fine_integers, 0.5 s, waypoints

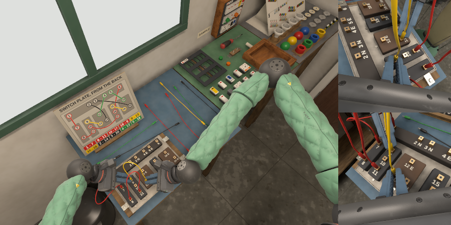R 631 126 64, 50 53 -69, 73 -68 0, 7. L 691 187 65, -43 -58 -70, -80 60 -1, 7. Base. Camera 394 245 1028, 38 -35 -86, -66 -75 2
63101,12618,6436,-24144,-10489,-10390,741,69055,18725,6478,10583,-21398,4596,712,0,0,0

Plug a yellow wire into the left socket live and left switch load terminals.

63175,12687,6259,-24312,-10568,-10068,39,69099,18773,6267,10691,-21539,4454,22,-1,0,3
